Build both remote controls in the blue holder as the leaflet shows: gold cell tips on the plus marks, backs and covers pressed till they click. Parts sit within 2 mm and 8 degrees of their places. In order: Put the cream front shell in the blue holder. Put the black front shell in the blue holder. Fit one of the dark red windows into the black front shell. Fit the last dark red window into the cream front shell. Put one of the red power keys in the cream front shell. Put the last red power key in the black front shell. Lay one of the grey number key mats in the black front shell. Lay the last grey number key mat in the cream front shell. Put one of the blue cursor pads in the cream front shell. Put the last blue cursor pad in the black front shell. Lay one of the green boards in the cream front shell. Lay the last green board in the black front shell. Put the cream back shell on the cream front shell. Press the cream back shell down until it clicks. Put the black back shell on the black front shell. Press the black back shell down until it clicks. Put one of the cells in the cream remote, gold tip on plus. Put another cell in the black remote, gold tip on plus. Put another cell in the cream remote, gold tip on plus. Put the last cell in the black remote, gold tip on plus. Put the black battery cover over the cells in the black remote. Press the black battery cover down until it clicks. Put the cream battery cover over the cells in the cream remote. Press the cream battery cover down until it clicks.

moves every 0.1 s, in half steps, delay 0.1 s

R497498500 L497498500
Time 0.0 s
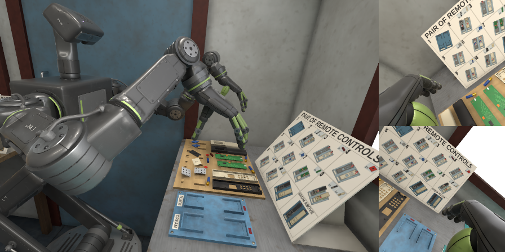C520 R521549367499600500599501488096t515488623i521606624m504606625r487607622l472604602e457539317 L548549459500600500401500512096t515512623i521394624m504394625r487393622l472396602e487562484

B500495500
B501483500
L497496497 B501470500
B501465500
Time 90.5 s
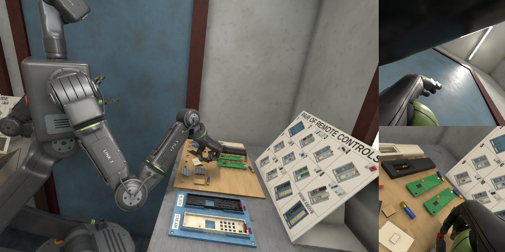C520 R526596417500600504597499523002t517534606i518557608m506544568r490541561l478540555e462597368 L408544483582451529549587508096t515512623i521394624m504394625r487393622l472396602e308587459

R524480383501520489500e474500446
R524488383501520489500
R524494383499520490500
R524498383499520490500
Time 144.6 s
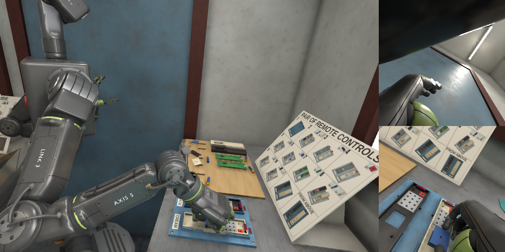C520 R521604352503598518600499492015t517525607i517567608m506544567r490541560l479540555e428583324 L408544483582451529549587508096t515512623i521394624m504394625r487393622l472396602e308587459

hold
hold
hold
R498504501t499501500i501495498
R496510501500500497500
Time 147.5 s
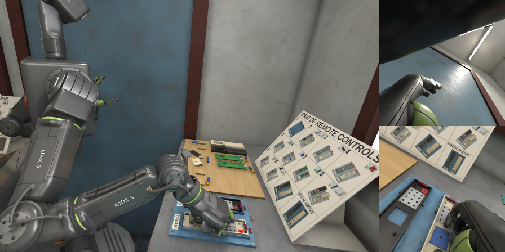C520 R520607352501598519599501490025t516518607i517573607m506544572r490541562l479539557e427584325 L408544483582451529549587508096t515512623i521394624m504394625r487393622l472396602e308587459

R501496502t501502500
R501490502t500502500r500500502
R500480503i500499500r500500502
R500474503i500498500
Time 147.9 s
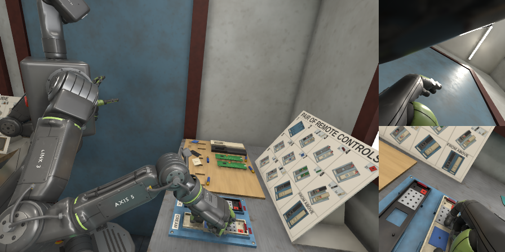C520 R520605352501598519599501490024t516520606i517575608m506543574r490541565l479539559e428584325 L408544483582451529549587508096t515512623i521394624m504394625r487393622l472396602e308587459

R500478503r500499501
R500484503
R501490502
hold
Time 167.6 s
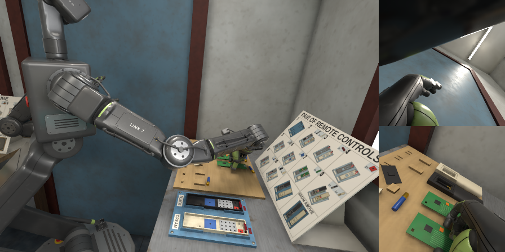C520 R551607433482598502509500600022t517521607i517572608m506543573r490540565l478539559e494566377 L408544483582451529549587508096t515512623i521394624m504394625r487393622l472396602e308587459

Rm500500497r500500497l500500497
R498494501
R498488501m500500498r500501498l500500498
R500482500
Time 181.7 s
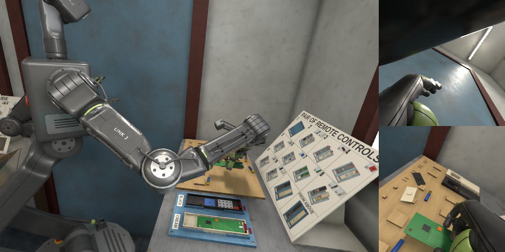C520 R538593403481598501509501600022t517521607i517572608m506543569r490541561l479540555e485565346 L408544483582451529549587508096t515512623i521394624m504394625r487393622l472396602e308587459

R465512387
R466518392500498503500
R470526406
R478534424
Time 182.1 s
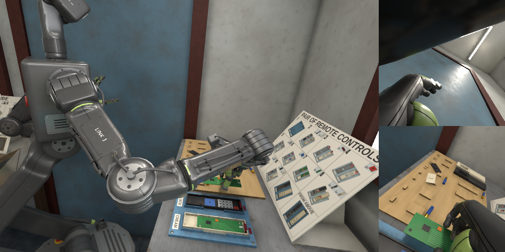C520 R530596380479598501509501600022t517521607i517572608m506543569r490541561l479540555e474561329 L408544483582451528549587508096t515512623i521394624m504394625r487393622l472396602e308587459

R487538452
R494536481
R500524497498500501500
hold
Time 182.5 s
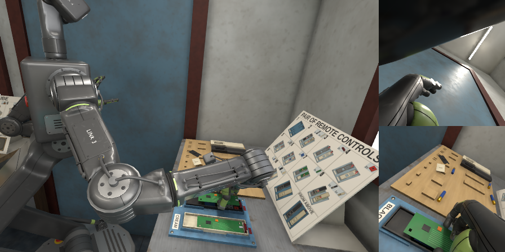C520 R528604373479598501509501600022t517521607i517572608m506543569r490541561l479540555e470563327 L408544483582451529549587508096t515512623i521394624m504394625r487393622l472396602e308587459

R500498503
hold
hold
R501504502498500501500
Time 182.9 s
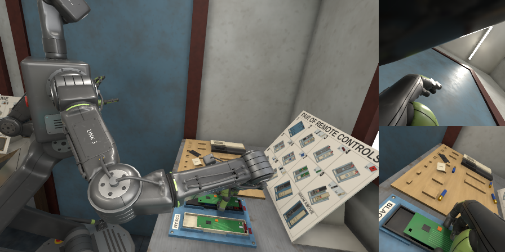C520 R528604373479598501509501600022t517521607i517572608m506543569r490541561l479540555e470563327 L408544483582451529549587508096t515512623i521394624m504394625r487393622l472396602e308587459

R503508503496500501500
R503506503
R501502502
R500502503
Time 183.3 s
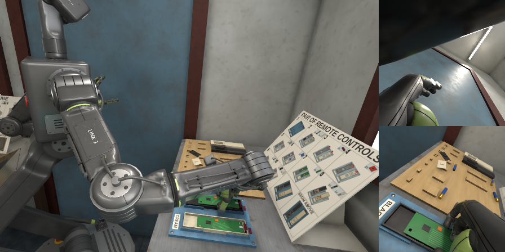C520 R529605373478598499509503600022t517521607i517572608m506543569r490541561l479540555e470563327 L408544483582451529549587508096t515512623i521394624m504394625r487393622l472396602e308587459

R500500503
hold
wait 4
R503498503
hold
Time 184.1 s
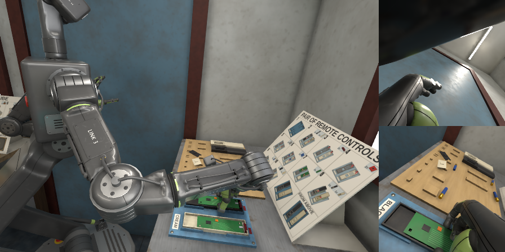C520 R529605373478598499509503600022t517521607i517572608m506543569r490541561l479540555e470563328 L408544483582451529549587508096t515512623i521394624m504394625r487393622l472396602e308587459

hold
R500500503
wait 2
R498498501
hold
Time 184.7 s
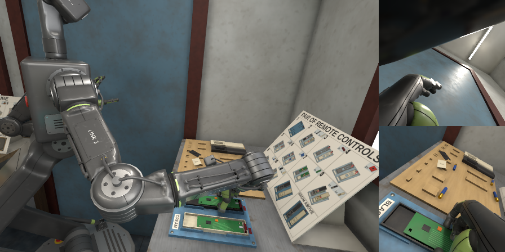C520 R529605373478598499509503600022t517521607i517572608m506543569r490541561l479540555e470563328 L408544483582451529549587508096t515512623i521394624m504394625r487393622l472396602e308587459

hold
hold
Rt499501500i500498500
Rt501500500i500499500
Rt500498500i500502500
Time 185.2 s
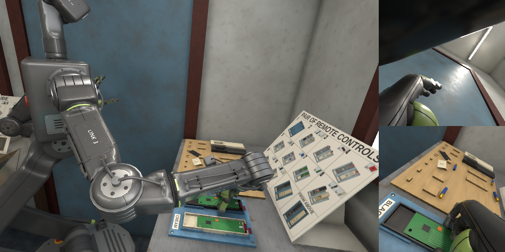C520 R529605373478598499509503600022t516521607i517572608m506543569r490541561l479540555e470563327 L408544483582451529549587508096t515512623i521394624m504394625r487393622l472396602e308587459

R500498503t498496500i499505500
Rt499496500i499506500m500500501r500500501
Rm500500502r500500502l500500501
Rm500500503l500500502
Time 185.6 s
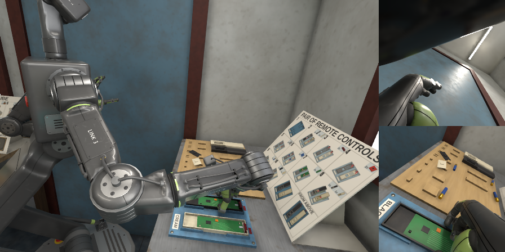C520 R529605373478598499509503600029t516517607i516577608m506543570r490541562l478540556e470563327 L408544483582451529549587508096t515512623i521394624m504394625r487393622l472396602e308587459

Rm500500503r500500502
R500496503m500500503r500500502l500500502
R500492503r500500502
R501482502m500500502r500500502
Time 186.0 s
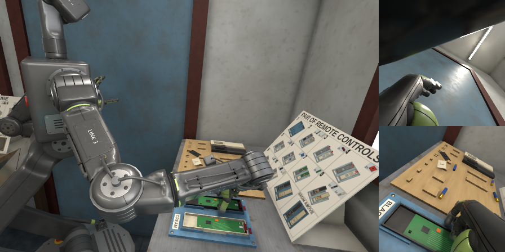C520 R528605373478598499509503600029t516516607i516578608m506543573r490541564l478540558e470563327 L408544483582451529549587508096t515512623i521394624m504394625r487393622l472396602e308587459

R501468502l501499501
R500462503
R498470504501500502500
R500480503
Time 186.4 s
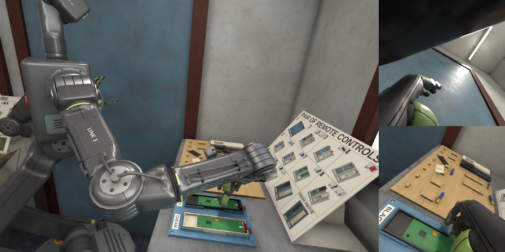C520 R528598373478598499509502600029t516516607i516578608m506543574r490541566l479539559e471560327 L408544483582451529549587508096t515512623i521394624m504394625r487393622l472396602e308587459

hold
hold
hold
Rt500500501i500501502
Rt501496508i501507510m499501512
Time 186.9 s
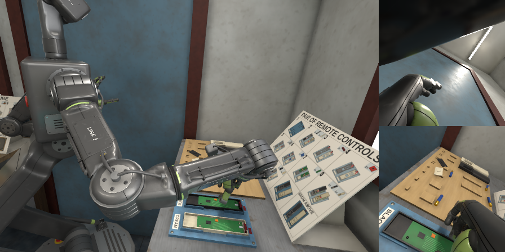C520 R529597373478598500509502600029t516516607i516578609m506543574r490541566l479539559e471560326 L408544483582451529549587508096t515512623i521394624m504394625r487393622l472396602e308587459

Rt501487515i502517516m498515535
Rt499478515i505523513m499537547
Rt498477508i506515506m501557536
Rt501485501i506505501m502547516
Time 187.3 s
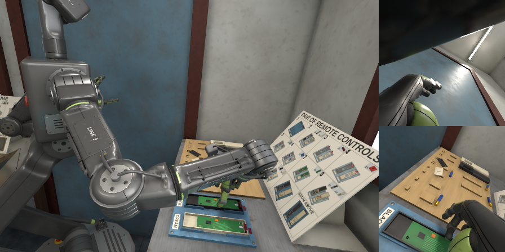C520 R529597373478598500509502600081t516495624i520603625m505578624r490541566l479539559e471560326 L408544483582451529549587508096t515512623i521394624m504394625r487393622l472396602e308587459

Rt499493499i503503499m501528501
hold
Rt499499500m500504499
hold
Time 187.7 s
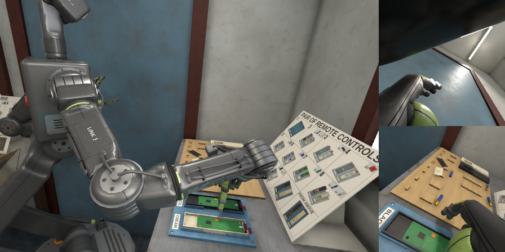C520 R529597373478598500509502600096t515488623i523605624m506606625r490541566l479539559e471560326 L408544483582451529549587508096t515512623i521394624m504394625r487393622l472396602e308587459

R505498517500500497500t500512501i500484501m500487500
R511494546500500494500t500513501m500488500
R518490578499500493500t500514501i500487500m500488500
R525488604499502490500i500490500m500488500
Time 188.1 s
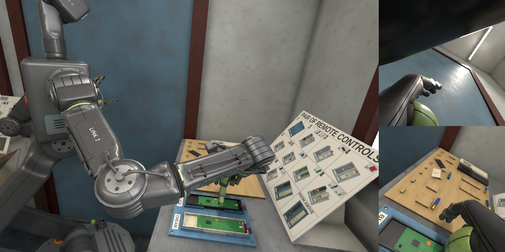C520 R531596382481598499509502600077t515500626i523590625m506594625r490541566l479539559e474561330 L408544483582451529549587508096t515512623i521394624m504394625r487393622l472396602e308587459

R528488619499502487500i500494500m500488500
R529486624499500487500t500503498i500495500m500495500
R529486624499500487500t500501500i500499500
R529486624499500487500t500504500i500496500m500498500r500500499l500500499
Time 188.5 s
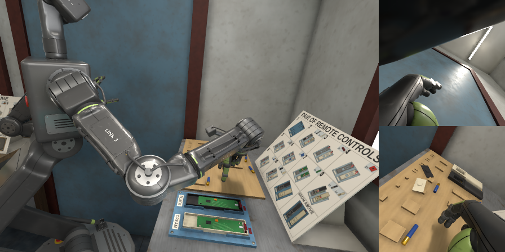C520 R537594408490599498509503600063t515506624i523583625m506585625r490541566l479539559e484566345 L408544483582451529549587508096t515512623i521394624m504394625r487393622l472396602e308587459

R528486625499500487500t500505500i500499500r500500501l500500501
R528486625499500487500t500504500l500500501
R529486624501500486500t499500500m501500500
R529488624501500486500t500503500i500498500m500497500r500500499l500500499
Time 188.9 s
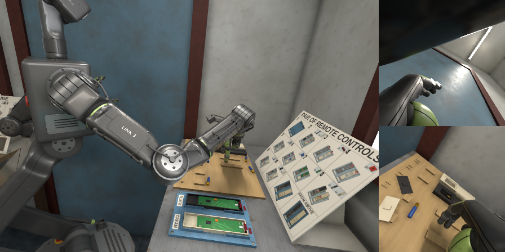C520 R544591435499600498509502600057t515509625i523582625m506582625r490541566l478539560e492566366 L408544483582451529549587508096t515512623i521394624m504394625r487393622l472396602e308587459

R529490624499500487500t500502500i501500500m500499500r500499500l501500500
R528490622499500487500t500504500i500498500m500498500r500500499l501500499
R528492622499500487500t500501500i500501500m500501500r500500501l501500500
R528498622499500487500
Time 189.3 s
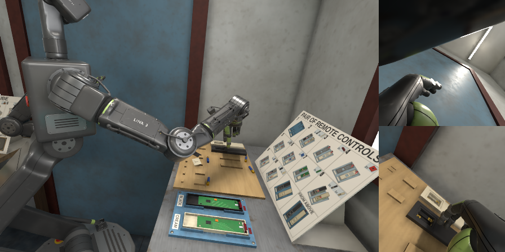C520 R551589461508600497509503600053t515512625i524580625m506581625r490540566l479539559e496560390 L408544483582451529549587508096t515512623i521394624m504394625r487393622l472396602e308587459

R525506614499500487500
R522516598501500489500
R515526569501502492500
R507536539500502494500
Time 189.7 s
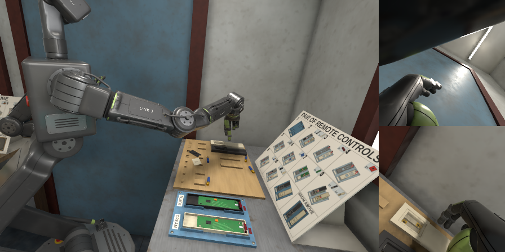C520 R556592483515599496509503600054t515512625i524581625m506581625r490540567l479539559e494551411 L408544483582451529549587508096t515512623i521394624m504394625r487393622l472396602e308587459

R503532513502500496500
R501518502
hold
hold
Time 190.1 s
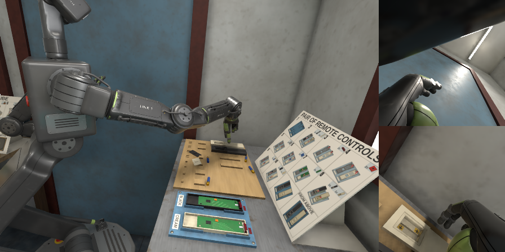C520 R557596484516599497509502600054t515512625i524581625m506581625r490540567l479539559e493552413 L408544483582451529549587508096t515512623i521394624m504394625r487393622l472396602e308587459

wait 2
R499498498
R499498496
hold
R499498498
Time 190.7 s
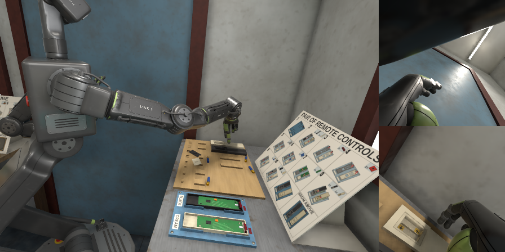C520 R556597484516599497509502600054t515512625i524581625m506581625r490540567l479539559e493552412 L408544483582451529549587508096t515512623i521394624m504394625r487393622l472396602e308587459

hold
hold
R497512500
R497528500
R497530500
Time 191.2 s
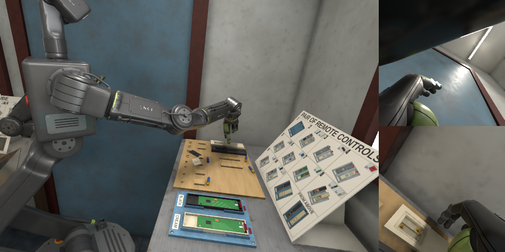C520 R556599484516599497509502600054t515512625i524581625m506581625r490540567l479539559e493553413 L408544483582451529549587508096t515512623i521394624m504394625r487393622l472396602e308587459

R499522498
R499514498
R500506500
R498500501
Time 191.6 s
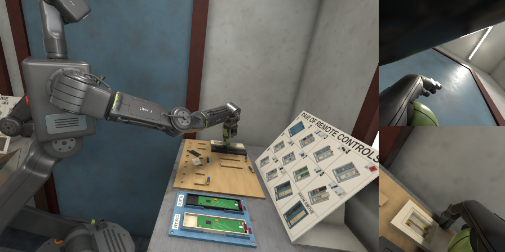C520 R556603484516599497509502600054t515512625i524581625m506581625r490540567l479539559e492554413 L408544483582451529549587508096t515512623i521394624m504394625r487393622l472396602e308587459

hold
hold
hold
Rt500510500i500490500m500490500
Rt500504500i500498500m500498500r500500499
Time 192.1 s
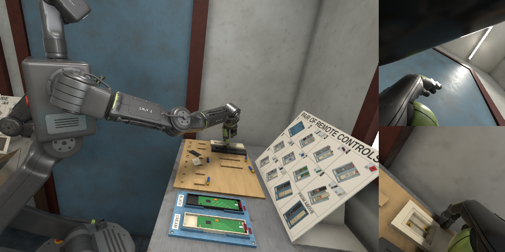C520 R556603484516599497509502600054t515512625i524581625m506581625r490540567l479539559e492554413 L408544483582451529549587508096t515512623i521394624m504394625r487393622l472396602e308587459

Rt500503500i500497500m500497500
Rt500502500i500499500m500498500
Rt500508499i500495500m500494499r500500498l500500499
Rt501514497i500493499m500493498r500500497l500500497
Rt501515497i499493499m500493498r500500497
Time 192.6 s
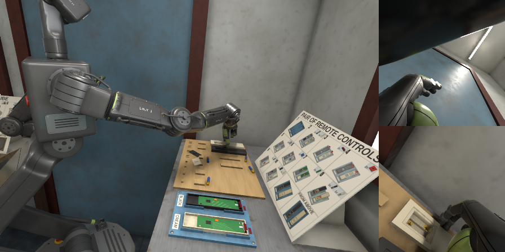C520 R556603484516599497509502600044t515517625i524576626m506576625r490540565l479539559e492554413 L408544483582451529549587508096t515512623i521394624m504394625r487393622l472396602e308587459

Rt501515497i499492499m500492498r500500497l501500497
R499498498r500500497
Rr500500497l501501498
R499496498r500500497l500500498
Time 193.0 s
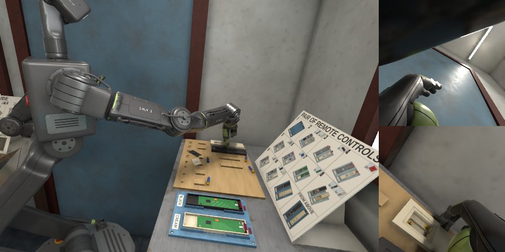C520 R556603484516599497509502600043t515518624i524576625m507576625r490540561l479539555e492555413 L408544483582451529549587508096t515512623i521394624m504394625r487393622l472396602e308587459

R500492500
R500486500r500501497l500500498
R498480501
R499476498
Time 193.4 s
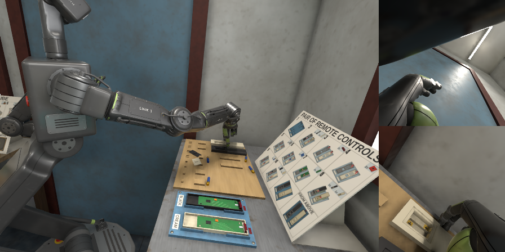C520 R556602484516599497509502600043t515517624i524576626m507576625r490540558l479540553e493554413 L408544483582451529549587508096t515512623i521394624m504394625r487393622l472396602e308587459

R499472498r500501499l500501499
R499476498
hold
Rr499501499l500501499
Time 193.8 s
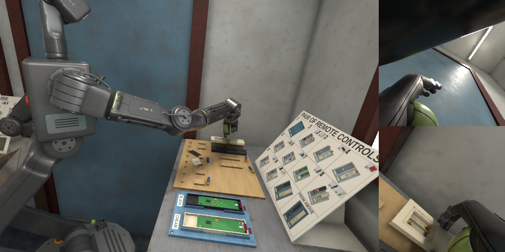C520 R556597484516599497509502600043t515517624i524576626m507576625r490541557l478541552e493553412 L408544483582451529549587508096t515512623i521394624m504394625r487393622l472396602e308587459

hold
hold
R493482477
R486468448
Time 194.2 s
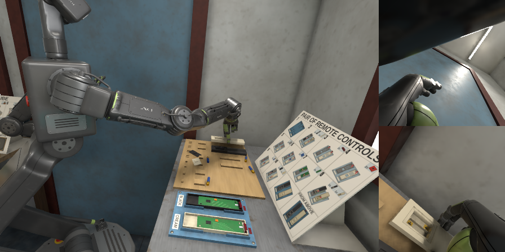C520 R556596483516599497509502600043t515517624i524576626m507576625r490542556l478542551e494554410 L408544483582451529549587508096t515512623i521394624m504394625r487393622l472396602e308587459

R480468414
R473474393
R469480380
R469484380
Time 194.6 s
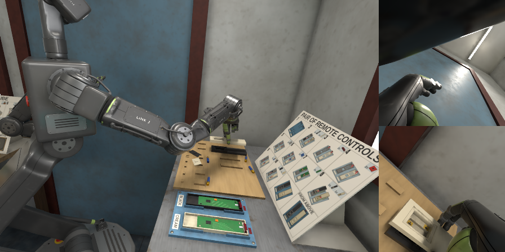C520 R551590461517598497509501600043t515517624i524576626m507576625r490542556l478542551e495564387 L408544483582451529549587508096t515512623i521394624m504394625r487393622l472396602e308587459

R469488383e488516383
R468492382
R469494380
R469494380
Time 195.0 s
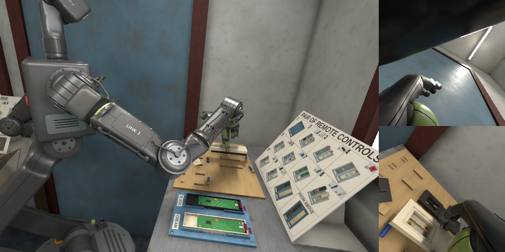C520 R544588436517598497509501600043t515517624i524576626m507576625r490542556l478542551e491567362 L408544483582451529549587508096t515512623i521394624m504394625r487393622l472396602e308587459

R469494380
R469496383
R469500383
R469500383e440462398
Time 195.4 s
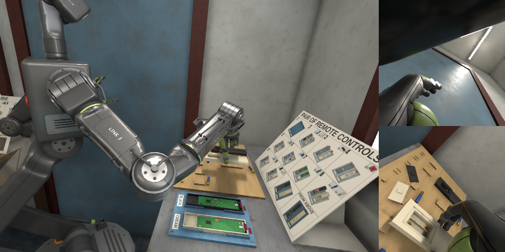C520 R538588410517599497510501600043t515517624i524576626m507576625r490542556l478542551e480562337 L408544483582451528549587508096t515512623i521394624m504394625r487393622l472396602e308587459

R471500392e440464414
R474500401e442478434
R475504399498498501500e439508455
R474506392
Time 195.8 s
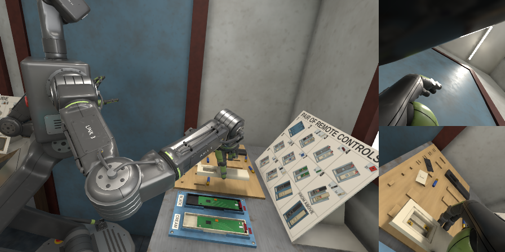C520 R532588387517599498509501600043t515517624i524576626m507576625r490542556l478542551e467559323 L408544483582451529549587508096t515512623i521394624m504394625r487393622l472396602e308587459

R472510383
R472512383
R473518391
R476522406
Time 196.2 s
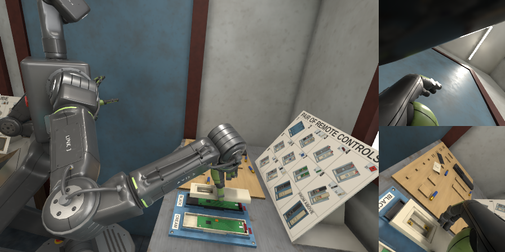C520 R526591362517599498509500600043t515517624i524576626m507576625r490542556l478542551e453568319 L408544483582451528549587508096t515512623i521394624m504394625r487393622l472396602e308587459

R483528432
R491532463
R498526486
hold
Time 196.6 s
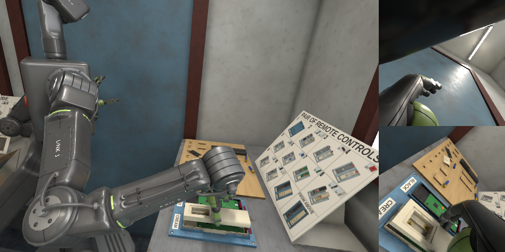C520 R523597352516599498509501600043t515517624i524576626m507576625r490542556l478542551e448571319 L408544483582451529549587508096t515512623i521394624m504394625r487393622l472396602e308587459

R500502503498500501500
R500498503
hold
hold
hold
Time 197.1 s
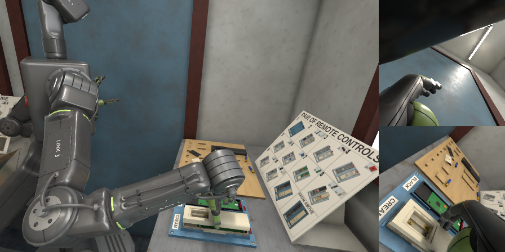C520 R523597352516599497509501600043t515517624i524576626m507576625r490542556l478542551e448571319 L408544483582451529549587508096t515512623i521394624m504394625r487393622l472396602e308587459

R501498504
hold
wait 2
R503504503
R503508503
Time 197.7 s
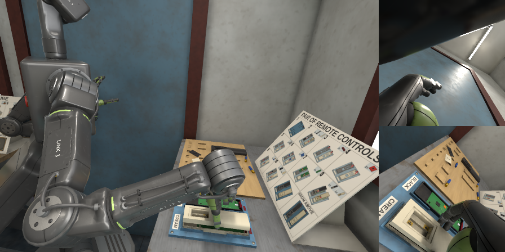C520 R524598352516599497509502600043t515517624i524576626m507576625r490542556l478542551e448571319 L408544483582451529549587508096t515512623i521394624m504394625r487393622l472396602e308587459

R500508503
hold
R500500503
hold
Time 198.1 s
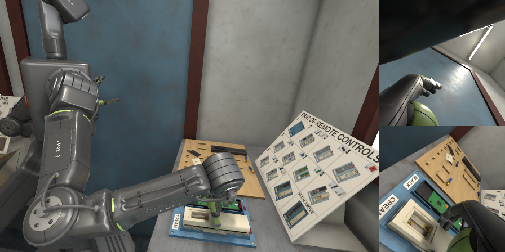C520 R524599352516599497509501600043t515517624i524576626m507576625r490542556l478542551e448571319 L408544483582451529549587508096t515512623i521394624m504394625r487393622l472396602e308587459

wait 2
R500500503
hold
R500500503
R500500503
R500502503
R500502503
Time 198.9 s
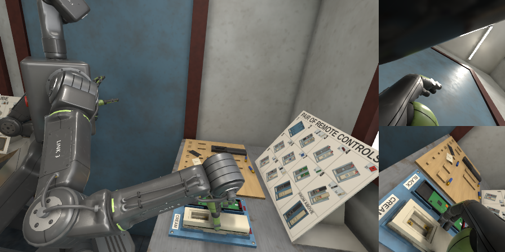C520 R524600352516599497509501600043t515517624i524576626m507576625r490542556l478542551e448571319 L408544483582451529549587508096t515512623i521394624m504394625r487393622l472396602e308587459

R501502502
hold
R500498503502500499500
hold
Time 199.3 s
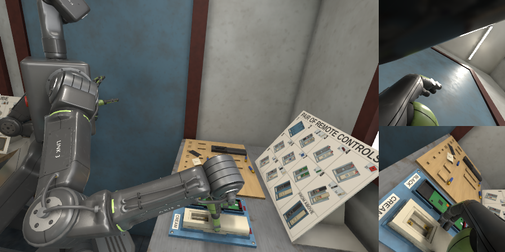C520 R524600352516599497509501600043t515517624i524576626m507576625r490542556l478542551e448572320 L408544483582451529549587508096t515512623i521394624m504394625r487393622l472396602e308587459

R500498503500500500500
Rt500511499i500494499m499494499r500501500
Rt500504500i500498500m500498500
Rt500499500i500501500m500501500r500499500
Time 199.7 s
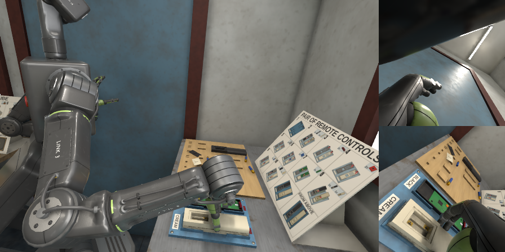C520 R524600352516599498509501600044t515517624i524576626m506576625r490543556l478542551e448572320 L408544483582451529549587508096t515512623i521394624m504394625r487393622l472396602e308587459

Rt500497500i500504500m500503500r500499500
Rt500496500i500505500m500505500
Rt500494500i500506500m500506500r500499504l500499504
Rt500497500i500504500r500499503l500499503
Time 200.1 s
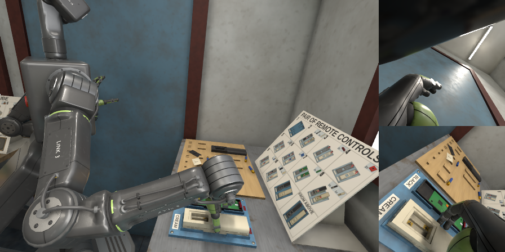C520 R524600352516599498509501600053t515512624i524581626m506581626r490541557l478541552e448572320 L408544483582451529549587508096t515512623i521394624m504394625r487393622l472396602e308587459

Rr500499507l501498505
Rl500500503
R501496502l500501503
R500490503r500500502l500500502
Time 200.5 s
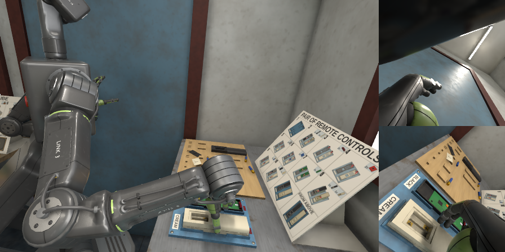C520 R524600352516599498509501600057t515511624i524583626m506583625r490540564l478540557e448572319 L408544483582451529549587508096t515512623i521394624m504394625r487393622l472396602e308587459

R500480503r500500502
R500474503r500500502
R501476502l501500501
R501484502
